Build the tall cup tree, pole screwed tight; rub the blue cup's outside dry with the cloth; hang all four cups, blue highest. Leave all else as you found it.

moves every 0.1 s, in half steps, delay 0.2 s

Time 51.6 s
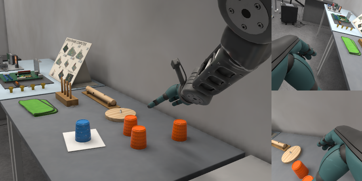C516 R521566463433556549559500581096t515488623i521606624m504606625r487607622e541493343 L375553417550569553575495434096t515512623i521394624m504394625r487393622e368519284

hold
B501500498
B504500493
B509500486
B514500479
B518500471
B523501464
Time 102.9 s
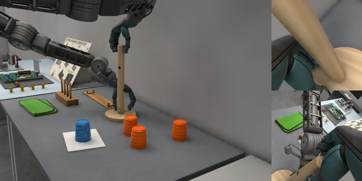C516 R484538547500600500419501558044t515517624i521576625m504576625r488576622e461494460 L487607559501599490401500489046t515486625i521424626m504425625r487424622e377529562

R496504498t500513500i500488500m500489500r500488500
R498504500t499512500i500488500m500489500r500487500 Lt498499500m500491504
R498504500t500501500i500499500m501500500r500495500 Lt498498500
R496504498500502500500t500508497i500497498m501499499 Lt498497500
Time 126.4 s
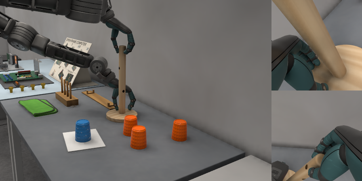C516 R486539548498600503599502487021t516532624i522567626m504568625r487561622e462496458 L487607559503599490401502489042t517482624i521424626m504425625r487424622e376529563

R492504494498596502500 Lt495502501
R492506494498592504500 Lm500490505
R492506496498586504500 Lt495502500
R492504496500572502500
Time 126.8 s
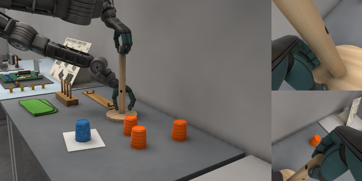C516 R486539548500600503570502429021t517531624i522567626m504568625r487561622e452495475 L487607558503599490401502489042t517482625i521424626m504426625r487424622e376529563

R490504496500542502500 Lt495502500
R490504496500516502500 Lt495501500m499488505
hold
hold
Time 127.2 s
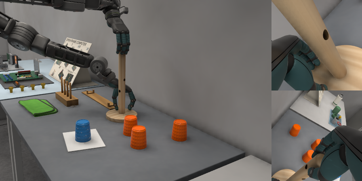C516 R486539548502600503543502410021t517531624i522567626m504568625r487561622e446489484 L487607558503599490401502489043t514483624i521424626m504426625r487424622e376529563

R494504496500500500500
Lm499487504
Lt498500500
hold
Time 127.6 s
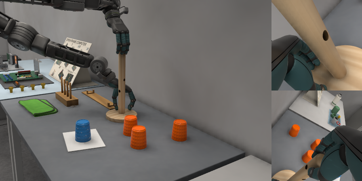C516 R486539548503600503543501410021t517531624i522566626m504568625r487561622e446489484 L487607558503599490401502489042t514482624i521424626m504425625r487424622e376529563

R494504498500500500500
hold
Lt499501500
hold
Rt501523491i499485495m501492497 Lm499487504
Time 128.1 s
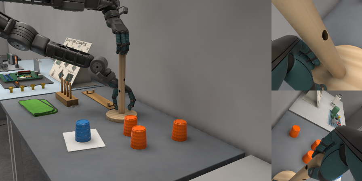C516 R486539548504600502542501409021t517531624i522566626m504568625r487561622e446489484 L487607558503599490401502489042t514482624i521424626m504425625r487424622e376529563

R494502496500498504500t500510497i499493498m500497499 Lt500501500
R492502496500494508500t500499500i500501500m500501500r500501500e506486496
R492504498500492506500t500498500i500503500m500503500r500503500e508486492 Lt500500501e500508486
R492504498500490504500t500496500i500504500m500505500r500505500
R492504498500468502500t498487500i500510500m500511500r500511500 Lt501500501m499487505
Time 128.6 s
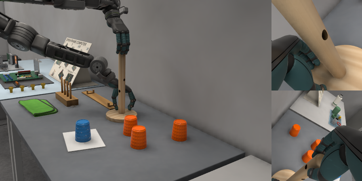C516 R486539548501600503545502411025t517529624i522569626m504569625r487562622e447487483 L487607558503599490401502489042t514482624i521424626m504425625r487424622e376530564

R494504498500438500500i499509499m500507500r500512500
R494502496500410500500t498492500i499505499m500502500e559482418
R494502494500394500500t499498500i499500500r500505500 Lt501501501
R494502494500386502500i500498500 Lt502501501
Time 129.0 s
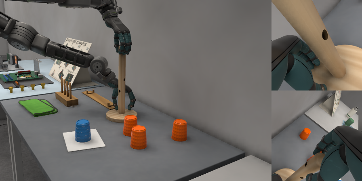C516 R486539548500600503576502435046t516517624i521578625m504578625r487575622e455485474 L487607558503599490401502489042t514481624i521424626m504424625r487424622e376529563

R492502494500386502500e545480400
R492502496500386500500e537486399
R494502496500386500500e529494403 Lt502502500m499488504
R496504496500388500500 Le500512486
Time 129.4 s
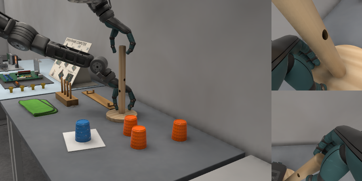C516 R485539547498600501600502509044t515517624i521576625m504576625r487577622e464481453 L487607558503599490401502489042t514481625i521424626m504424625r487424622e376529563

R496504496500390500500e515508424
R496504496500398500500e508498442 Le500510488
R498500498500406500500 Lt502502501
R498502498500414502500 Lt503502501
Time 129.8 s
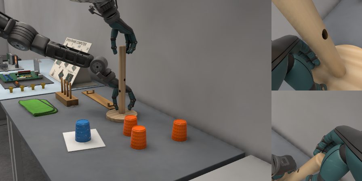C516 R485539547498600499565502576044t515517624i521576625m504576625r487577622e468482438 L487607558503599490401502489042t514481624i521424626m504424625r487424622e376529563

R498504498500418502500
R498504498500418500500
R496504498500416500500 Lm498489505
R494504498498414500500e492546544 Lt502503501
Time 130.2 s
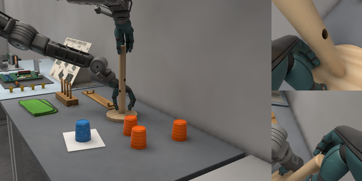C516 R486539547499600498512502599044t515517624i521576625m504576625r487577622e468486436 L487607559503600490401502489042t515481624i521424626m504424625r487424622e376529563

R494506498498410500500e484560561
R494508496498410500500
R494508494500412500500
R494502496500436500500
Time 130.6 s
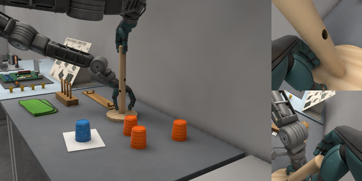C516 R486539547500600497452503587044t515517624i521576625m504576625r487577622e465495447 L487607558503599490401502489042t515481624i521424626m504424626r487424622e376529563

hold
R494504496 Lt502503500m499488504
hold
Rt500502500i500498500m500498500r500497500
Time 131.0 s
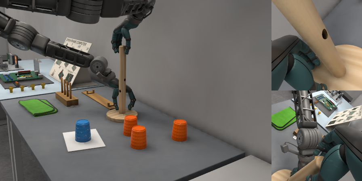C516 R486539547500600498429502570044t515517624i521576625m504576625r487577622e463495455 L487607559503599490401502489042t515481624i521424626m504424626r487424622e376529563

R498504498t500512500i500488500m500488500r500488500
R500504498r500488500
R500504498t500511500i500488500m500488500r500488500
Rt500503500i500495500m501500500r500494500
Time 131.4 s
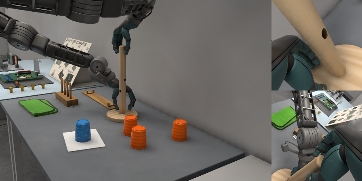C516 R486539547501600498429502571027t515526624i521567625m504567626r487567622e463495456 L487607559503599491401502489042t515481624i521424626m504424625r487424622e376529563

R496504496500502500500t500506498i500497499m501497498r500496500
R496504494500504500500t501518494i499491496m501494497 Lt502504501
R496504496500524500500t502525491i499486495m500491497
R498502498500550500500t502520493i499488496m500492497
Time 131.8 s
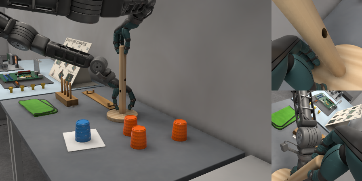C516 R486539547501600498430502571023t515528624i521565625m504567626r487561622e463495455 L487607559503599491401502489042t515481624i521424626m504424625r487424622e376529563

R498502496500574500500t502519494 Lm499489504
R496502496500586500500
R496500496502592502500t502523492i499486496m500491497 Lt501505501
R496500496502596502500t503526490i499484495m500490496 Lm500490504
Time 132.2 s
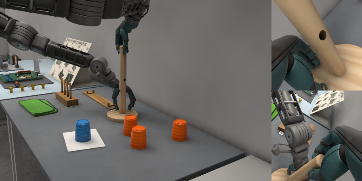C516 R486540547500600497469503595022t515529624i521565625m504567626r487560622e466496443 L487607559503599490401502489042t516480624i521424626m504424625r487424622e376529563

R496500496502596500500t503527489i499483494m501489496
R496500496500596500500 Lt500505501
R496500496500594500500
R496500496500596502500
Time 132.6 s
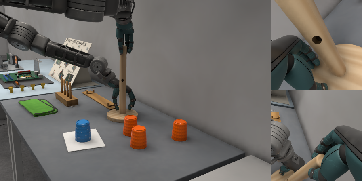C516 R486540547498600498534503594021t516531624i522566625m504568626r487560622e467493435 L487607559503599490401502489041t516480624i521424626m504424625r487424622e376529563

R496500496500596500500 Lt499506500
R496500496500596500500 Lm499490503
R496500496500596500500
R496500496500598502500 Lt498506501m499490504
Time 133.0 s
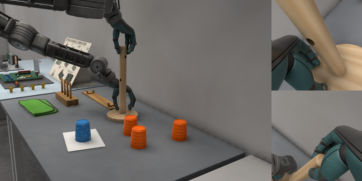C516 R486540547497600501585502553021t516531623i522566625m504568626r487560622e467493442 L487607559503599490401502489042t516481624i521424626m504424625r487424622e376529563

R496502496500598502500
R496502494500598502500 Lm499491504
R496502494498596502500
R494502496498596502500
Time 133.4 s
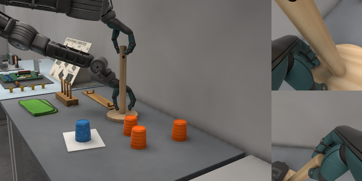C516 R487540548498600504599503489021t516531624i522566625m504567626r487560622e462495457 L487607558503599490401502489042t516481624i521424626m504424625r487424622e376529563

R494502496498598502500
R492504494498596502500 Lt498506501
R490504494498586502500
R490502496498572500500
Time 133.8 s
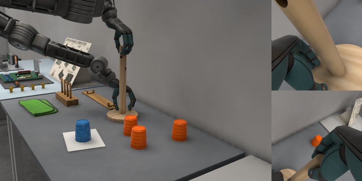C516 R487540548500600505571503429021t516530624i522565625m504567625r487560622e453496474 L487607558503599490401501489042t516481624i521424626m504424625r487424622e376529563

R492502496498544500500 Lt498506501
Lm499491505
R490502496500502502500
hold
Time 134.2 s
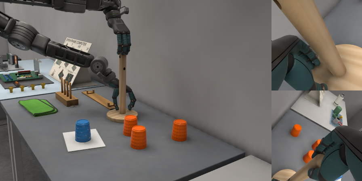C516 R487540548502600504543502410021t517530624i522565625m504567625r487560622e447490483 L487607558502599490401501489042t515481624i521424626m504424625r487424622e376529563

Lt497506500
R494504498500500500500
Lm499489504
hold
hold
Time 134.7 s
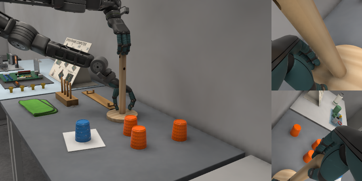C516 R487540548503600504543502410021t516530624i522565625m504567625r487560622e447490483 L487607558503599490401502489042t515482624i521424626m504425625r487424622e376529563

R492502498500498502500t501522492i499487496m500492497 Lt498505500
R490502498500494502500t500509498i500495499m500497499e506488496
R492502496500492502500t500499500i500501500m500501500r500501500e510482492
R492502496500486502500t500497500i500503500m500503500r500503500e514486488 Lm500488504
R492502498500462502500t499496500i500504500m500505500r500506500e527498467 Lt498504501
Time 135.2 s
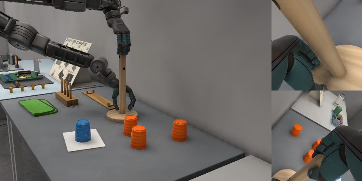C516 R487540548502600504546503411023t517529624i522566626m504568626r487561622e448488482 L487607558503599490401502489043t515483624i521424626m504426625r487424622e376529563

R494502498500432502500t498489500i500510500m500510500r500511500e544492441 Lt498504501e503504484
R496504498500408500500i499511499m500507500r500511500 Lt498504501m499488504
R494506496498394500500t499493500i499506500m500503500r500510500
R492500496500388500500i499500500e551478402
